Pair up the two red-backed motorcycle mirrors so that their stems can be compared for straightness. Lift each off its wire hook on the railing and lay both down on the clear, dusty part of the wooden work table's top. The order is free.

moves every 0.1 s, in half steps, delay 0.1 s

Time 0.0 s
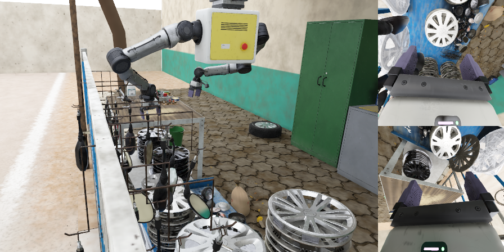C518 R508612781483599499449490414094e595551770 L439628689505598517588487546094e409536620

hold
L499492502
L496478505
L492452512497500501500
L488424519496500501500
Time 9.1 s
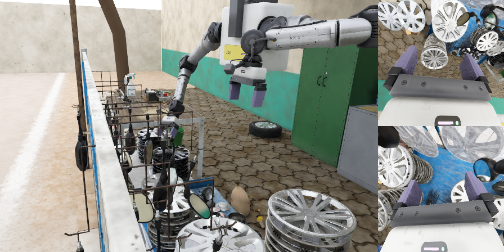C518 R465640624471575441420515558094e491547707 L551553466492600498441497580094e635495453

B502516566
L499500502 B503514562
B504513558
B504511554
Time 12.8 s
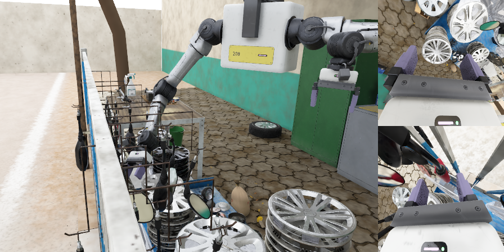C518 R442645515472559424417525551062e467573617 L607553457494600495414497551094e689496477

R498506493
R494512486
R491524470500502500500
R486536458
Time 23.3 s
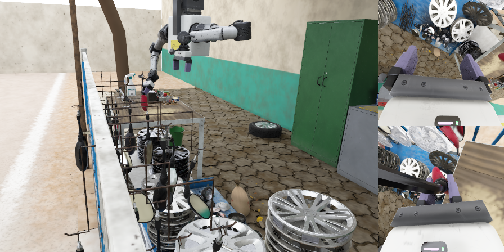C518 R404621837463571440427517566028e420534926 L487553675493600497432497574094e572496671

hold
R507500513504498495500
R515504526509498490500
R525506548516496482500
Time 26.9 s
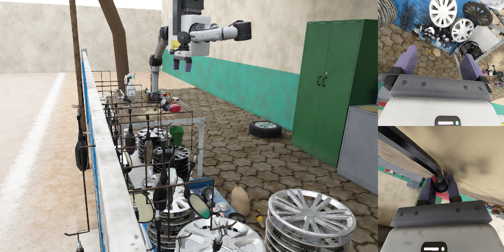C518 R450673913568572515436547561027e422559911 L487553675493600497432497574094e572496671

hold
hold
hold
hold
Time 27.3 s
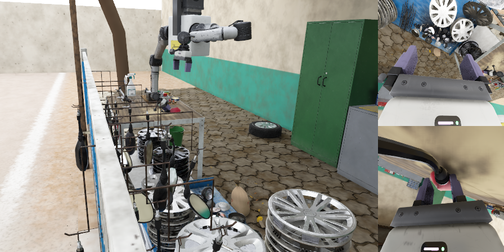C518 R451674913567572516436547561047e422559911 L487553675493600497432497574094e572496671

R500500500
hold
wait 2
R493484496500500500514
R484466491
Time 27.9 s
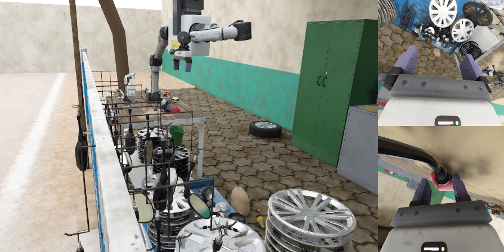C518 R450673913567573515436547561048e421558912 L487553675493600497432497574094e572496671

R466444481499502504500
R455434463499506510500
R443438440498512518500
R440454423497514522500
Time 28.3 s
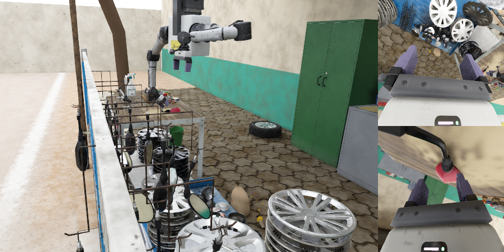C518 R442661906562577513435542563062e413545917 L487553675493600497432497574094e572496671

R440476410496516526500
R441494402497516530500
R444508399496516532500
R446514399496516532500
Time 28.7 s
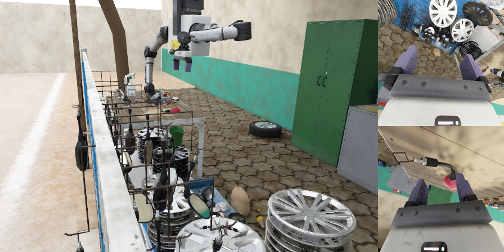C518 R429658886546589505434530569062e409542917 L487553675493600497432497574094e572496671

R446516399496516534500
R448516400496516534500e504534480
R446516399495516536500
R445512401497514537500
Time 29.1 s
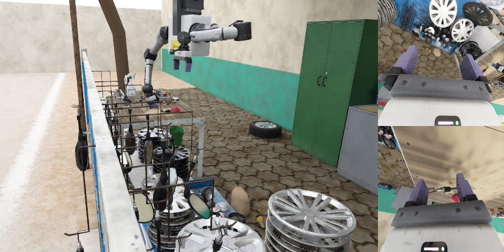C518 R418661865523597498437516576062e410549913 L487553675493600497432497574094e572496671

R448510404497512537500
R446508404496512539500
R446508404496512539500
R446506404496510539500
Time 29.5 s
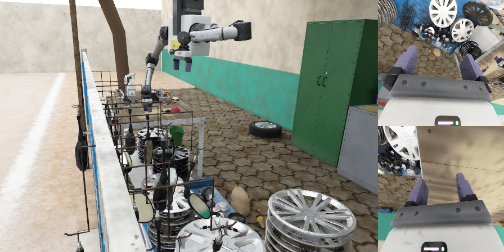C518 R407663845496600495441502581062e416560906 L487553675493600497432497574094e572496671

R446504404496508539500
R446502406498506539500
R448502406498506539500
R448502404498506539500e521556425
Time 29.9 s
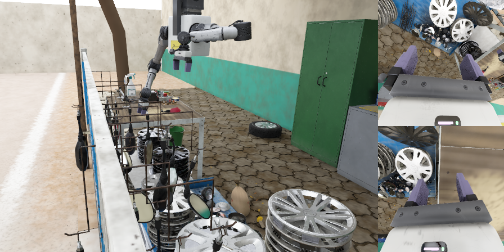C518 R396664826469595494447488584062e422573894 L487553675493600497432497574094e572496671

R448502404501504538500
R446500404501502538500
R448498404500502540500
R448498404502500540500
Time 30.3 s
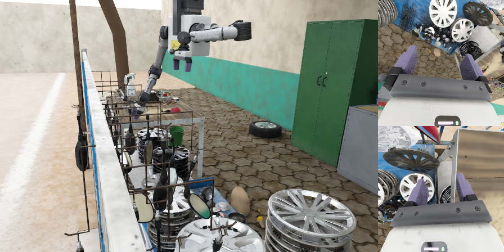C518 R385664806444583495455474585062e426583876 L487553675493600497432497574094e572496671

R450496405503500539500e501530396
R451496409503498537500
R463496432504498528500
R479498454503498518500
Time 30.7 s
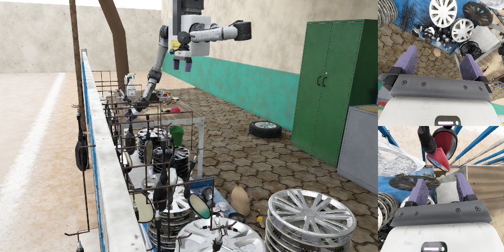C518 R375663788425566496462462584062e426588856 L487553675493600497432498574094e572496671

R490498480
R495500494
R499502502500500500500
hold
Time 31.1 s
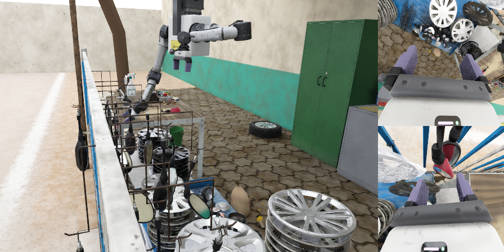C518 R374663785423564496463460584062e426588853 L487553675493600497432497574094e572496671

R498500499
R485504495
R466508489
R447510483500502500500
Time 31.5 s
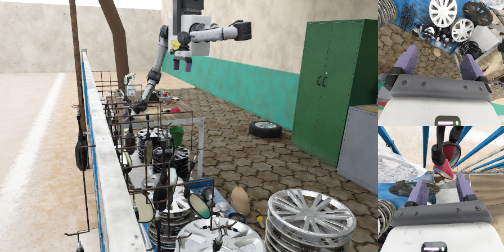C518 R371664784423564496463460584062e424588851 L487553675493600497432497574094e572496671

R437514480
R443514482500502500500
R454510486
R471506491
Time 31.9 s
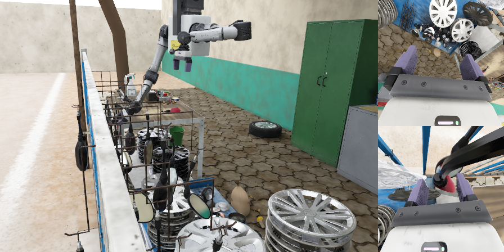C518 R359666781423564497464460585062e420586841 L487553675493600497432497574094e572496671

R481504494
hold
hold
hold
